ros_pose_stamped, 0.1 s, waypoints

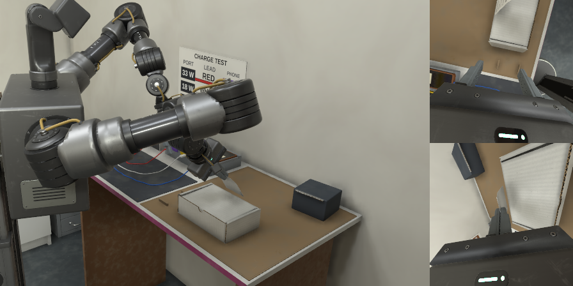R 520 -63 157, 65 28 -70, -65 -27 -71, 0. L 440 122 184, 28 -34 -90, -91 -39 -14, 76. Base. Camera 86 -1129 690, 33 87 -35, 94 -34 5
right_pose: {position: {x: 0.5205, y: -0.0633, z: 0.1570}, orientation: {x: -0.769, y: 0.509, z: -0.211, w: 0.323}}
right_gripper: {position: 0.0000}
left_pose: {position: {x: 0.4396, y: 0.1219, z: 0.1842}, orientation: {x: 0.805, y: -0.548, z: 0.218, w: 0.063}}
left_gripper: {position: 0.0757}
base: {forward: 0.0000, left: 0.0000, turn_left: 0.000}

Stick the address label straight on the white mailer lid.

right_pose: {position: {x: 0.5028, y: -0.0607, z: 0.1550}, orientation: {x: -0.768, y: 0.514, z: -0.210, w: 0.318}}
left_pose: {position: {x: 0.4405, y: 0.1216, z: 0.1843}, orientation: {x: 0.805, y: -0.548, z: 0.219, w: 0.063}}
base: {forward: -0.0001, left: 0.0000, turn_left: 0.000}
